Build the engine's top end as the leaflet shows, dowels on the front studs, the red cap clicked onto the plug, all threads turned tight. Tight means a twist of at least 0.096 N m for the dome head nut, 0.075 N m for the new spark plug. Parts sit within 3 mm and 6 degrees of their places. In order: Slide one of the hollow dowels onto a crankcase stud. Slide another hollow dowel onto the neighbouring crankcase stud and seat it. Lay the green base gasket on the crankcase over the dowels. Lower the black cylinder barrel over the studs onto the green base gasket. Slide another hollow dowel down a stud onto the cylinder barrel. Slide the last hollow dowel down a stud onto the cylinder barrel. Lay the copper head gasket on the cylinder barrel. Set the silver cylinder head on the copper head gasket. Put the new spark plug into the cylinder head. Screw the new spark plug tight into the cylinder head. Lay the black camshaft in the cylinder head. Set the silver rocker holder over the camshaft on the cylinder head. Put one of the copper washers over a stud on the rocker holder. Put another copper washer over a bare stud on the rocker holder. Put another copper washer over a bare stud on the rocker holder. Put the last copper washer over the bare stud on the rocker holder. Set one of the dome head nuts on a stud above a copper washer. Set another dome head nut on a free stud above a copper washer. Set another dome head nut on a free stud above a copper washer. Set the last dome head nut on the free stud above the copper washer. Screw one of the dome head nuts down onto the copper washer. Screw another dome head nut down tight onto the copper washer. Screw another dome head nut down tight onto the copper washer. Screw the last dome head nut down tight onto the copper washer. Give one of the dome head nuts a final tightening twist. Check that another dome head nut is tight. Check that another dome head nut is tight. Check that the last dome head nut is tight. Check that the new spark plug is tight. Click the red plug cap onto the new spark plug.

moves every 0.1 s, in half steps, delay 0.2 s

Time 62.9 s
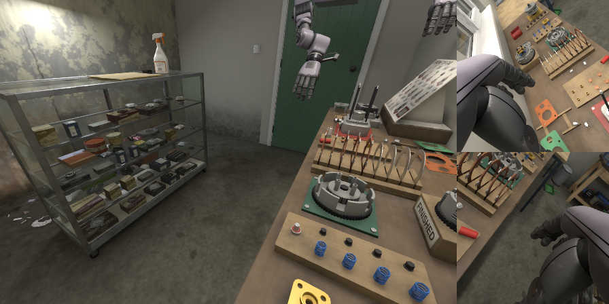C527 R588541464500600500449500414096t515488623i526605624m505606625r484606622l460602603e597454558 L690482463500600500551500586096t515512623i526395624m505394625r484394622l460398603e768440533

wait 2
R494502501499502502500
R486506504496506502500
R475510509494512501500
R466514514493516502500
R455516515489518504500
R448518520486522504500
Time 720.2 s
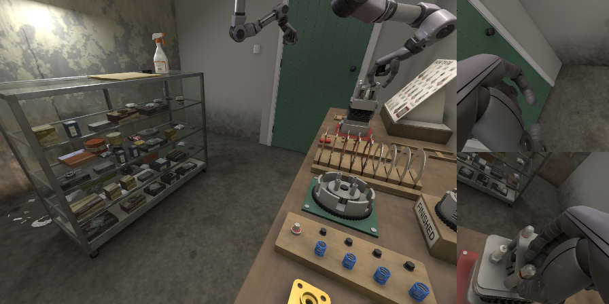C527 R657528459500600501437499577024t515527624i522566626m505567625r489540566l473538559e598459446 L605488634500600500406500467013t515473609i523434610m505457574r489460566l473463559e514472599

Rt500505500i500495500m500496500
Rt500505500i499494500m500495500
Rt500505500i499494500m500495500
Rt500505500i499494500m500495500
Rt500505500i499494500m500495500
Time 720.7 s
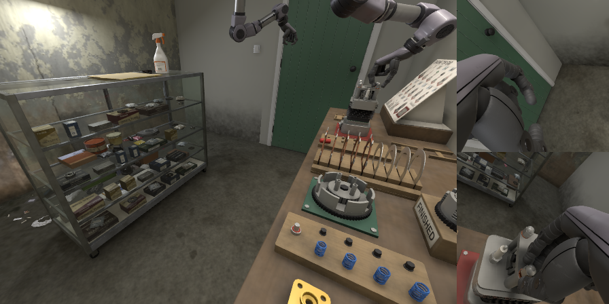C527 R657528459500600500437500577016t515531624i522561626m505562625r489540566l473538559e598459446 L605488634500600500406500467013t515473609i523434610m505457574r489460566l473463559e514472600

Rt500500499i500498499m500495500
Rt500499500m500495500
Rm500495500
Rt501508499i499494499m500498499
Rt501515496i499490498m500495497r500500497l500500498
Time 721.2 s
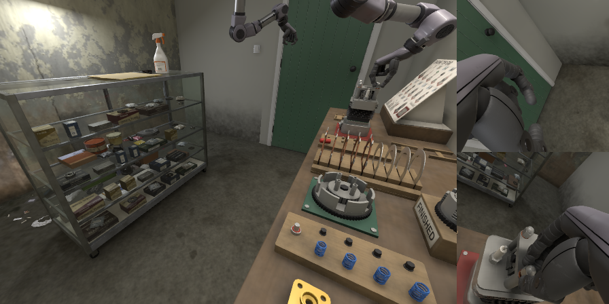C527 R656528459500600500437500577010t515532625i521559626m505556626r489540566l473538559e598459446 L605488634500600500406500467013t515473609i523434610m505457574r489460566l473463559e514472600

Rt502517495i499489497m500494496
Rr500500497l500500497
R501500498500508500500t502516495i499488496m500493497r500500497
R500500500500518500500l500500498
R498500499498536499500r500500497l500500498
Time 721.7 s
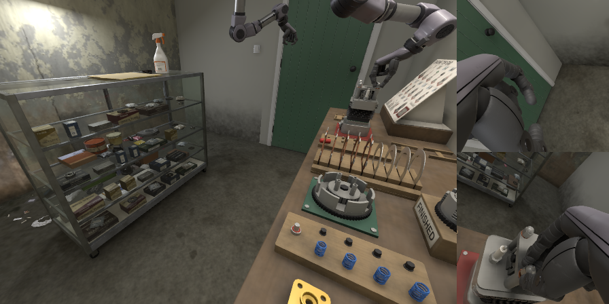C527 R657528459500600500438500579006t514535625i521557626m505555625r489540562l473538556e598459446 L605488634500600500406500467013t515473609i523434610m505457574r489460566l473463559e514472600

R498500499498558499500t503519493i499487495m500492496r500501497l500500498
R498502499500584500500t504521492i499486494l500501498
R498502499500606500500t504523491i499485494m500491495r500501498l500501498
R498502499501616498500r500501498l500501498
R498502499501616498500l500501498
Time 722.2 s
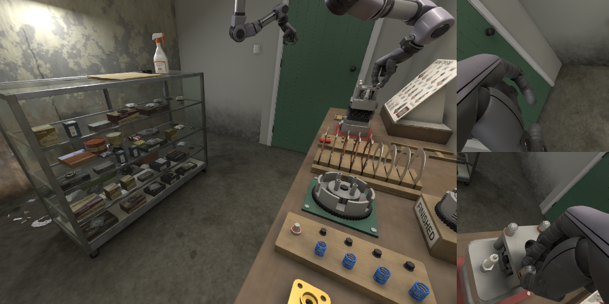C527 R657528459500600499487501599006t514535624i521557626m505554625r488541558l473538553e588459435 L606488634500600500406500467013t515473609i523434610m505457574r489460566l473463559e514472600

R497500501501614498500t505522492r500501499
R497500501501614498500
R499500502501608498500
R499500502501608498500
R499500502499610497500
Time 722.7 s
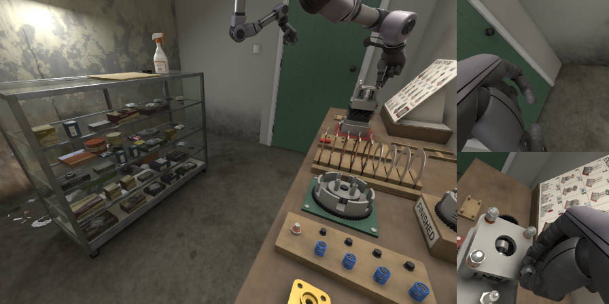C527 R657528459499600500586501552006t514535624i521557626m505554625r488542556l472540551e560462429 L605488634500600500406500467013t515473609i523434610m505457574r489460566l473463559e514472600

R499500502498614499500
R501500503498618499500i499484494m500492497l500501499
R501500503498620499500
R501500503497620501500
R503500503497622501500
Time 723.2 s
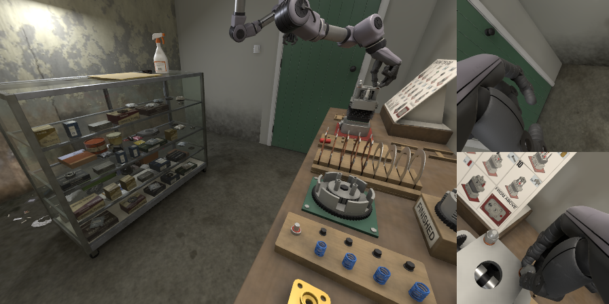C527 R657528459500600501592501461006t514535625i521557626m505554625r488542556l472540551e554471450 L605488634500600500406500467013t515473609i523434610m505457574r489460566l473463559e514472599

R503500503497618501500
R502500501497620501500
R502500501497614501500
R502500501499596502500
R502498501499570502500
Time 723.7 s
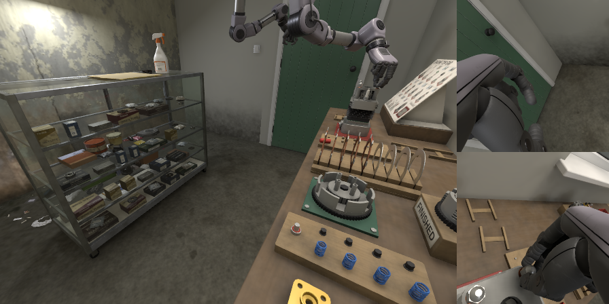C527 R657528459501600501506500400005t514535625i521557626m505554625r488542556l472540550e571474472 L605488634500600500406500467013t515473609i523434610m505457574r489460566l473463559e514472599

R502498501499538502500
hold
hold
hold
Rt503514496i499490497m500496498
